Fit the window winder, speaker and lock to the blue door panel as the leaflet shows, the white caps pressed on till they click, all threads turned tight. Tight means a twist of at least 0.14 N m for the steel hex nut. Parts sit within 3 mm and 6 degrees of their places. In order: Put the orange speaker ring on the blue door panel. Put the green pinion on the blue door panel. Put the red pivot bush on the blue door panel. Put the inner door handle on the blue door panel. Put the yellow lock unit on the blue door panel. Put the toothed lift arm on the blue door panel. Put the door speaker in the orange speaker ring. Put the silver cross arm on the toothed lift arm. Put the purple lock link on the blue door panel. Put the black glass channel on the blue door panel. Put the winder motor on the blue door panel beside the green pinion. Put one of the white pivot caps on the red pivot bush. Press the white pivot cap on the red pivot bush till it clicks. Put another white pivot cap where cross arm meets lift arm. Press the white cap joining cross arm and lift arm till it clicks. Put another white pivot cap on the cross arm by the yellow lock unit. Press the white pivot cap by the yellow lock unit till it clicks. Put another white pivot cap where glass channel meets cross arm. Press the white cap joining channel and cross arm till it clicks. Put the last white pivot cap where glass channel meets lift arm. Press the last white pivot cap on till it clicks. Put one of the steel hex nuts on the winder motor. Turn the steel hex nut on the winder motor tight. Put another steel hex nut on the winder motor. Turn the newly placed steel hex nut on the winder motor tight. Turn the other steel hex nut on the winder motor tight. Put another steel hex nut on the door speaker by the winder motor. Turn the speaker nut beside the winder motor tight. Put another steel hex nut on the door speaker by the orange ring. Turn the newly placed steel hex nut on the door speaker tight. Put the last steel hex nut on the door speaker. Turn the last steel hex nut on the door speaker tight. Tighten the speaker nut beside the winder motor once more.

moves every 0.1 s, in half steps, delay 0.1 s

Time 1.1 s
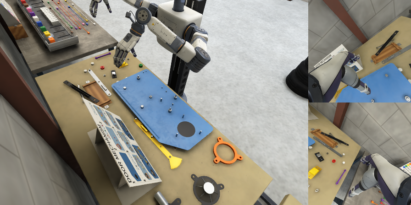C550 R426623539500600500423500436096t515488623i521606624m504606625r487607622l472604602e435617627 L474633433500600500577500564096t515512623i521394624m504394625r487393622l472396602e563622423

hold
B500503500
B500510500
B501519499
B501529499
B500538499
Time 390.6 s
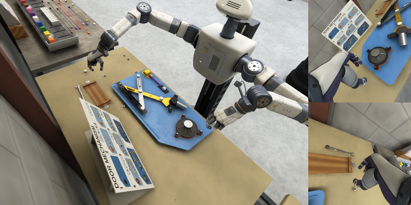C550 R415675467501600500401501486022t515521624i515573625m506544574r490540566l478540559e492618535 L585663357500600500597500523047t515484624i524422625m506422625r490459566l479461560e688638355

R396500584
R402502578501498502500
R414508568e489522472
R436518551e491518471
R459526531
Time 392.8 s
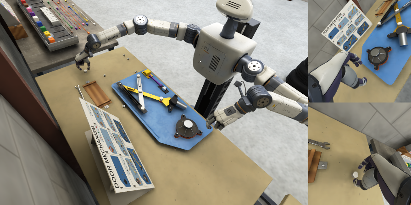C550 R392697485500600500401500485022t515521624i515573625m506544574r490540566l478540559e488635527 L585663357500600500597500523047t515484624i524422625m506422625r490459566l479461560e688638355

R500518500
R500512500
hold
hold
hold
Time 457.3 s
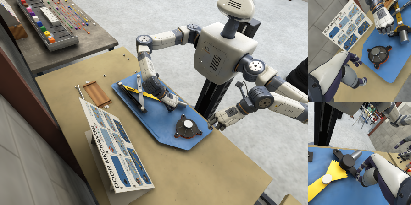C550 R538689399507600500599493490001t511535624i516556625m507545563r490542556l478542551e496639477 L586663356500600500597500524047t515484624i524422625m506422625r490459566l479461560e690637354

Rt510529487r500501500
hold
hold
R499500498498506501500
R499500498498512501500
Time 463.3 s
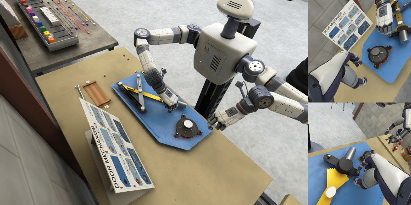C550 R536688400501600500594499465015t515526624i515568626m506543574r490540566l479539560e493635484 L586663356500600500597500524047t515484624i524422625m506422625r490459566l479461560e689638354

R470500499
R473502494501500502500e503496491
R476504490i500491499e503496491
R479504494i501488499e501494498
R489504503i501488498
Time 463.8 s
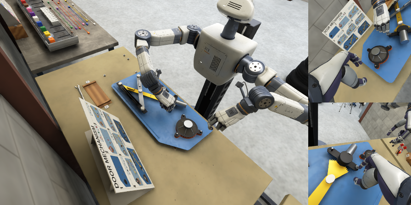C550 R530688398500600500594500467014t515526624i515566625m506543574r490540566l479539560e493635483 L586663356500600500597500524047t515484624i524422625m506422625r490459566l479461560e689638354

R499502511i501496499
R510498512i500502500
R515498514
R519500515i499504501
R524500518i499507502
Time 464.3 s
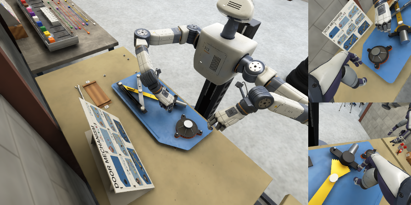C550 R532688402500600500594500466010t515526624i516559624m506543574r490540566l479539560e492634486 L586664356500600500597500524047t515484624i524422625m506422625r490459566l479461560e689638354

R523500514i499510502
R521500506i499513503
R511500495i498514502
R503500489i499509501
R493500485i499504500
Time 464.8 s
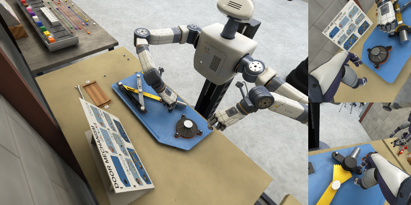C550 R535688402500600500594500467017t515526624i515574626m506543574r490540566l479539560e492634486 L586663356500600500597500524047t515484624i524422625m506422625r490459566l479461560e689638354

R487500485i499500500
R483500484i500498500
R481502485i500495499
R482502489i500491499
R484502494i501489499
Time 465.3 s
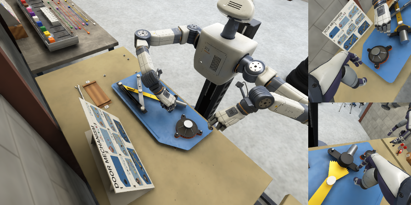C550 R532688399500600500594500467019t515526624i514576626m506543574r490540566l479539560e493635483 L586663356500600500597500524047t515484624i524422625m506422625r490459566l479461560e689638354

R487500498i501488499
R492500500i501492499
R499500502
R502500506i500501500
R505500511e497494509
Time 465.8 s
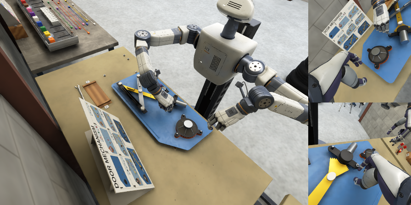C550 R530688399500600500594500466013t515526624i515565625m506543574r490540566l479539560e493636483 L586663356500600500597500524047t515484624i524422625m506422625r490459566l479461560e689638354

R508500512i500502500e497494509
R513500515i500502500e497494509
R518500519i500502500e497496509
R523500522i500503501
R528500525i500504501
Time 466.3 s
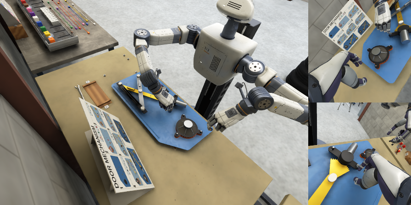C550 R530688399499600499593500464013t515526624i515564625m506543574r490540566l479539560e492634486 L586664355500600501597500524047t515484624i524422625m506422625r490459566l479461560e689638354

R531500528i500505501
R531500528i500507501
R532500530i500508501
Ri500509502
Ri500510502
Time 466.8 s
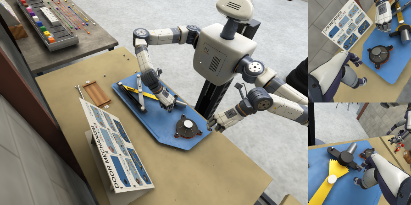C550 R531688399499600498593500462012t515526624i515563625m506543574r490540566l479539560e492634487 L585664355500600501597500524047t515484624i524422625m506422625r490459566l479461560e689638354

Ri500511502
Ri500512502
R531500528i500513502
R533500526i500514502
R532500524
R529500519i500515502
R526500515i501516502
R520500511i501517502
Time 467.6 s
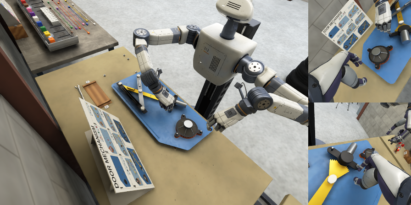C550 R531688399499600499593500463012t515526624i515563625m506543574r490540566l479539560e492634486 L586664356500600501597500524047t515484624i524422625m506422625r490459566l479461560e689638354

R514500506i501518502
R509502502
R506502498i501519502
R503502495i500518501
R501502496i500518501
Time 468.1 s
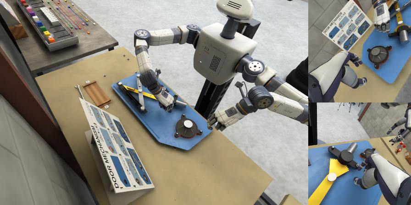C550 R530688399500600500594500465015t515526624i516568626m506543574r490540566l479539560e493635484 L586663356500600500597500524047t515484624i524422625m506422625r490459566l479461560e689638354

R501502498i499516501
Ri500506500
R499500504i500495500
R501500510i500487499
R506500513i500485499
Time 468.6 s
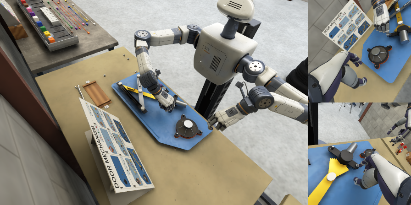C550 R530688399500600500594500466021t515526624i514580626m506543574r490540566l479539560e493636484 L586663356500600500597500524047t515484624i524422625m506422625r490459566l479461560e689638354

R510500514i501484499e496492514
R512500517i502483498e497494509
R513500521i503482498e496492514
R511500522i503480497
R510502518i504478497
